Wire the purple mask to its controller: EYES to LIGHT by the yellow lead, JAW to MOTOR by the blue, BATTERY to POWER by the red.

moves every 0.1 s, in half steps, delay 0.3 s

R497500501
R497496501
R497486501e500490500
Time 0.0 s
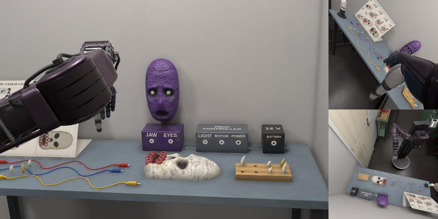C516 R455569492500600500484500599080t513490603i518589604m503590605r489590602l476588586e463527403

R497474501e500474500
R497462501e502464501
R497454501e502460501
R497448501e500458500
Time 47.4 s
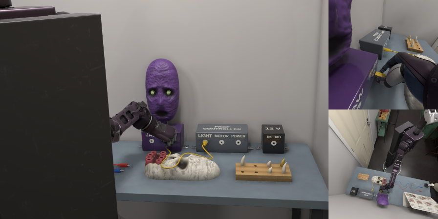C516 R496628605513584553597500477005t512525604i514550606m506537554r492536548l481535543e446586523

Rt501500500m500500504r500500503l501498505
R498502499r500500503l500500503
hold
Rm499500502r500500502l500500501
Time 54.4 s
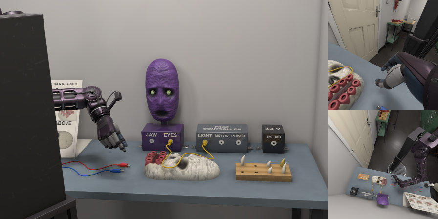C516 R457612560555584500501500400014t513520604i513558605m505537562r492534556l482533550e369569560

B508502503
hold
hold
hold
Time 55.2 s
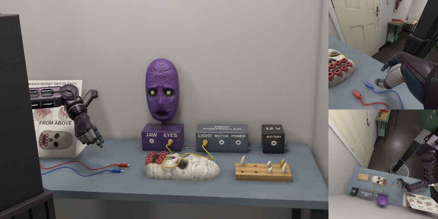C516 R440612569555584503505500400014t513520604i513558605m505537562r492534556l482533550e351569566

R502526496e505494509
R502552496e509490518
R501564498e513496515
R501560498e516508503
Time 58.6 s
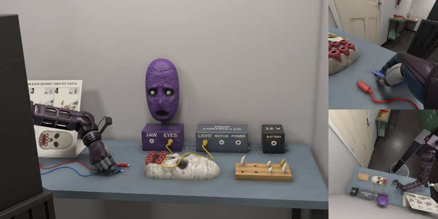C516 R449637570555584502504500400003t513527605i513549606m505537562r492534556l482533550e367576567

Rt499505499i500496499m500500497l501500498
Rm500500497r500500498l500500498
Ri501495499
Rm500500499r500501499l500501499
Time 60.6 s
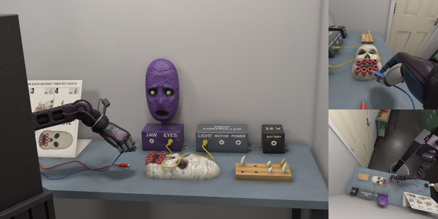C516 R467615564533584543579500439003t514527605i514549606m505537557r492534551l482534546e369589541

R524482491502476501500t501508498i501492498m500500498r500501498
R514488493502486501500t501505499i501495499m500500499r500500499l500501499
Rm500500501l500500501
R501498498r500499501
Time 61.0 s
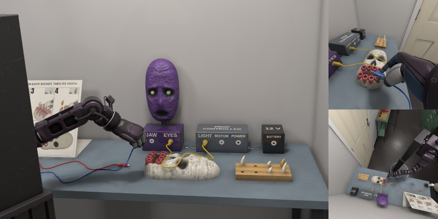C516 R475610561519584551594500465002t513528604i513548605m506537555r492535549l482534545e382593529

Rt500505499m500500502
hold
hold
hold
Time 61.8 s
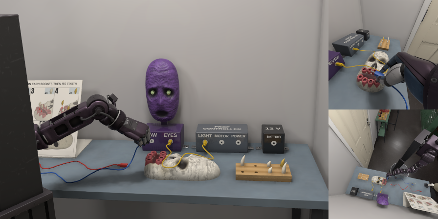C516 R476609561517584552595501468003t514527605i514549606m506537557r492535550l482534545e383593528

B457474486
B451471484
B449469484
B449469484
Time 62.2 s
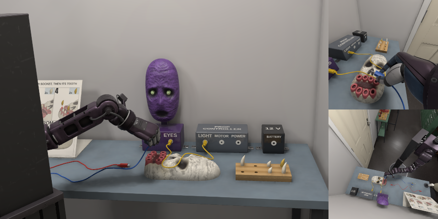C516 R487609557518584551594500466003t514527605i514549606m506537557r492535550l482534545e395593526

B452471485
B459475487
B468480489
B478487493
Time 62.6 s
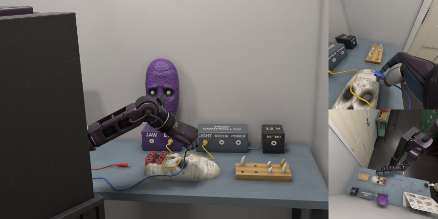C516 R518609547520584551592501462003t514527605i514549606m506537557r492535550l482534545e423593521

B490494497
hold
hold
hold
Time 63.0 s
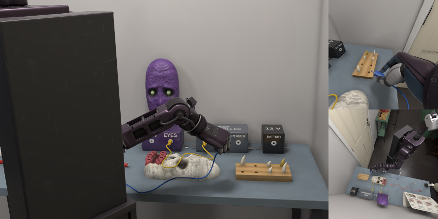C516 R538610539522584550591501459003t514527605i514549606m506537557r492535550l482534545e442593516

hold
hold
hold
hold
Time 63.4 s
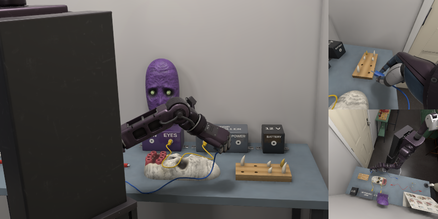C516 R537609540522584550591500459003t514527605i514549606m506537557r492535550l482534545e442593516

hold
hold
R500500518500498500500
R502498543500496500500
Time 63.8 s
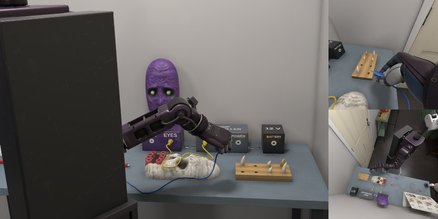C516 R537609539522584550591501459003t514527605i514549606m506537557r492535550l482534545e442593516

R504498575498490499500
R508498601498484499500
R508500614497482501500
R508502614496480500500
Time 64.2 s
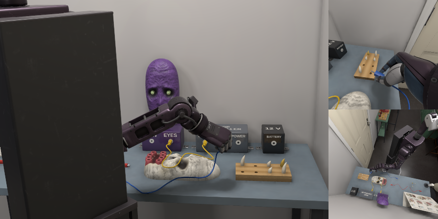C516 R538609543521584550592501460003t514527605i514549606m506537557r492535550l482534545e443593519

R508510614496480500500t501506498r500500501
R508522610498480499500t501507498i501493498
R509546597500486500500t501508498i501492497m500500499r500500499
R508566581500490500500t501508498i501491497m500500498r500501498l500501499
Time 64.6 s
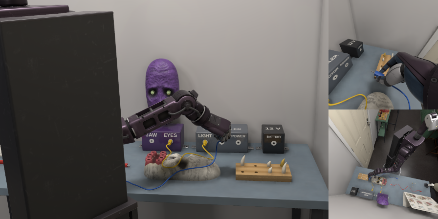C516 R540610569514585550596500474003t514527605i514549606m506537557r492535550l482534545e450590532

R504564557t501509497i501491496
R501550536t501510497m500500498r500501498l500501498
R500532518m500500498
R499516506
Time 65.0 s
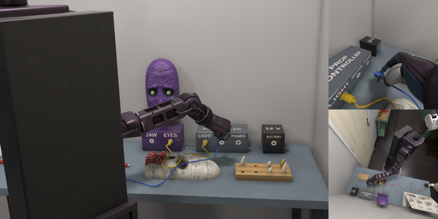C516 R542619587509586550598500482002t514527605i513548605m506537556r492535549l482534545e454587538

Rt501508498i501492498
R498500499t501505499i501495499
Rt500504499m500500502r500499502l501499501
Rm500500503l501499502
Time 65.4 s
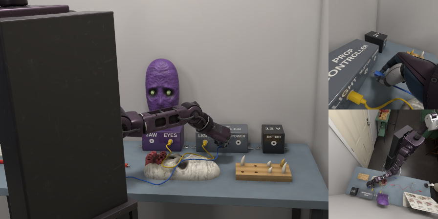C516 R543627592509586550599500483002t514528604i513548605m506537554r492536548l481535543e456586540

Rt500505499r500499502
hold
hold
R498502504503494499500
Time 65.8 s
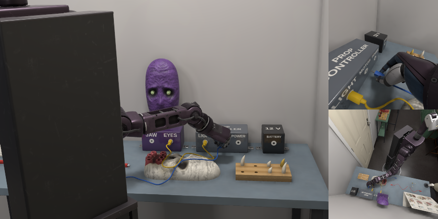C516 R543627592509586550599500483003t514527605i514549606m506537555r492535549l482534544e456586540

R499504506504486500500
R500504509504482500500
R501502507505484498500
R499500506504490500500
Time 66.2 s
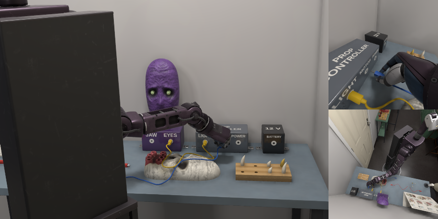C516 R543627592508585551599500484003t514527605i514549606m506537556r492535550l482534545e456586539

R497500505
R499498506
R500498509
R500498509
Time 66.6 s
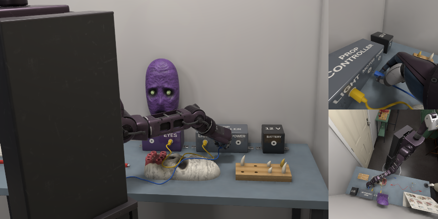C516 R543628594503584554600500495003t514527605i514549606m506537556r492535550l482534545e460587535

R499500506
hold
R498498504
Rt501507498i501494498l500500501
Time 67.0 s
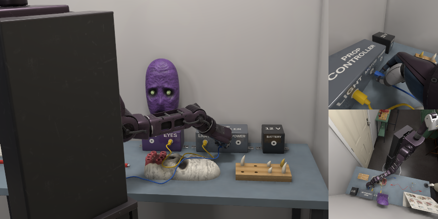C516 R543628596503584555600500495003t514527605i514549606m506537556r492535550l482534545e461586537

Rt501508498i501493498
Ri501492497m500500499r500501499l500500499
Rt502517494i503484493l500500499
Rt504527487i506473486
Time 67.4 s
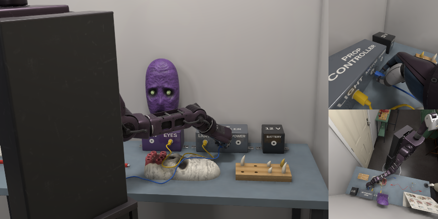C516 R543628596503584555600500495003t513527605i514549606m506537556r492535550l482534545e461586537

R496498503501502498500t505534482i507469481m500500499l500501499
R497498507501504498500i506468480m500500498r499500499
R496498509500506500500r499500498l500501499
R496498514500508500500l500500499
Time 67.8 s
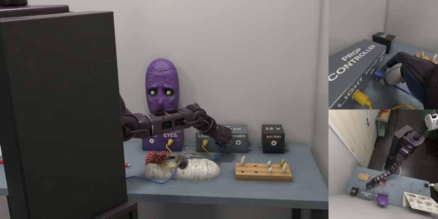C516 R543628596503584555600500495001t514529604i514548605m506537555r492536549l482534545e461586537

R496500514500508500500r500501499
hold
hold
hold
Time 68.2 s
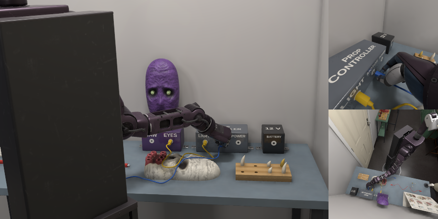C516 R543628597505584554600500491000t513529604i513548605m506537554r491536548l482535543e460585540

hold
R495500502t503517493i503482492
R495500497500502500500t501500500i500499500
R494500495500504500500t500498500i499502500
R494500490500506500500t499496500i498503500
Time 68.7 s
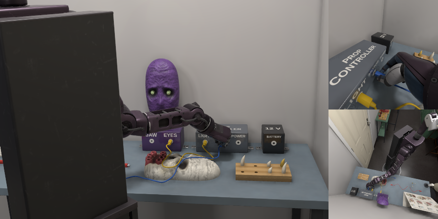C516 R543628598506584554599500489000t513530604i514548605m506537554r491536547l481535543e459585541

R493502477500506500500i499503499
R493504468500506500500t499497500
R496504476
Rm500500502r500498502l500500501
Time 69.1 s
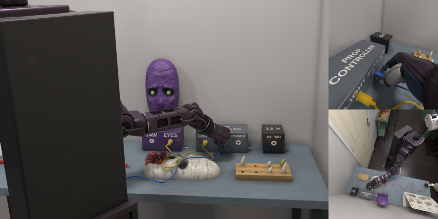C516 R542628597507584554599500486004t513527604i513551606m506537553r491536547l481535543e458585541

R498500499m500499506r500499502l501498504
Rm500500504r500498505l500499503
Rt500501500m500500503
Rt500505500i500497500m499500505r500499506l501499504
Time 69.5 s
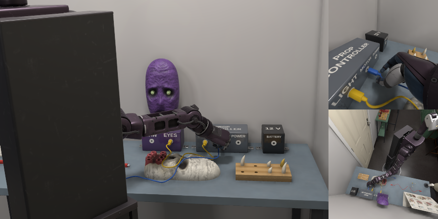C516 R542629592509584554599500484008t512524604i513553605m506537554r491535548l481535544e456586539

R499498502r500500504l501499504
Rt500504500i500496500
Rt500504500i500496500
Rt500504500i500496500
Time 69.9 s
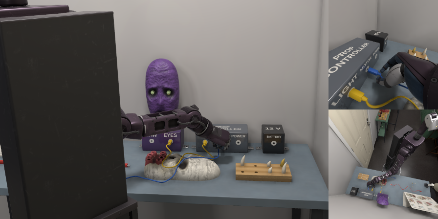C516 R542629592509584554599500484006t512526604i513553605m506536559r492534553l482533547e456586539

R497498501t500504500i500496500
Rt500505500i500501500
Rt500506500
R498500504t500506500
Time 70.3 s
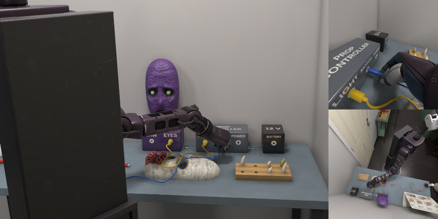C516 R542629593509584554599500484000t512530605i513548606m505536563r492534556l482533550e456586539

R498498508t500507500i500499500
R497498512t501509498i501494499
R495496515t503516494i503485495m500500498r500500498l500501498
R495496520t505526489i505474489m500500497l501500498
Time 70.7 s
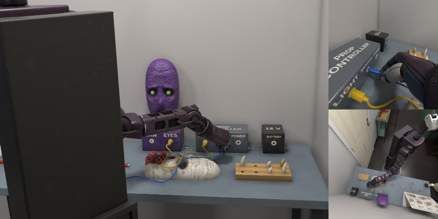C516 R542629593509584554599500484000t512534605i513550606m505537563r492534556l482533550e456586540

R495496524t506530486i506469485r500500497l501500498
R494498526m500500497l501500498
R492498525r500500498
R491498524m500500497r500500498l500500498
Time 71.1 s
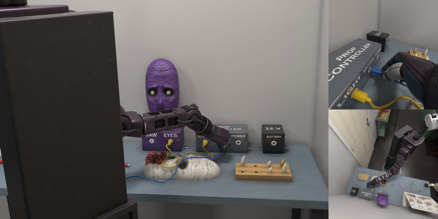C516 R542629594509584553599500483000t510538605i513551606m505537561r492534554l482533549e456585541

R491498524r500500498l500500498
hold
Rm500500497r500500498l500500498
hold
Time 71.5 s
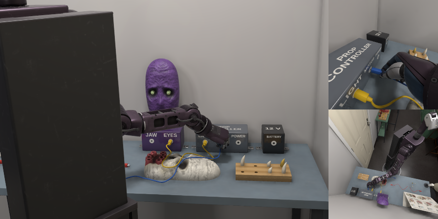C516 R541629595509584553598500482000t510540604i512553607m505538559r492534552l483533546e455585543

hold
R497496507t505522489i506470486r500500499
R496498498t503506496i503484493m500499502r500500502l500500502
R496492494t502487500i501500498r500500505l500501504
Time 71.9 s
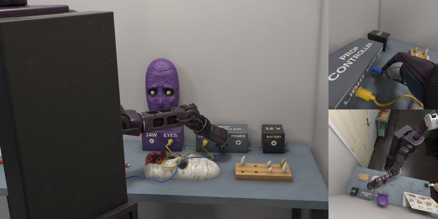C516 R541629596509584553598500482000t511541604i513552607m505538557r492534549l482533544e455584543

R494482490t501481500i500506499m500498505r500500505l500500505
R494460488501496498500t500480500i500507500
R494442484501492498500t500488500i500506499m500499503r500500502
R491432478500476500500t500496500i500502500m500500502l500500501
